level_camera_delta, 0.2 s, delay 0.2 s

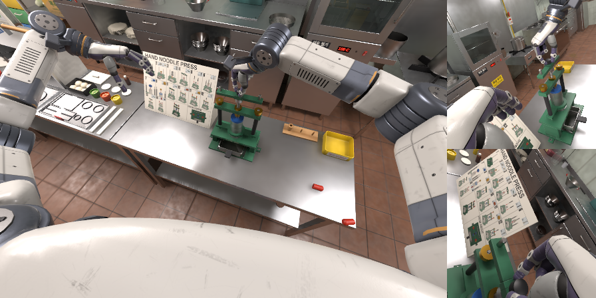R 56 408 504, -1 100 -1, -42 1 91, 7, tips 17 30 124, 19 58 124, 7 45 62, -10 43 56, -22 41 51. L -290 362 501, 39 90 -21, -84 26 -47, 90, tips 15 6 124, 20 -99 125, 4 -99 125, -12 -99 121, -28 -99 105. Base. Head 9 58. Camera 1507, 0 85 53, 100 0 0

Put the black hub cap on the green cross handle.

R499510500499500499493t504527489i501477490m500500500r500500500l500500500 L500501502500500500501t500500500i500499500m500501500l500501500 B500500500 E500500
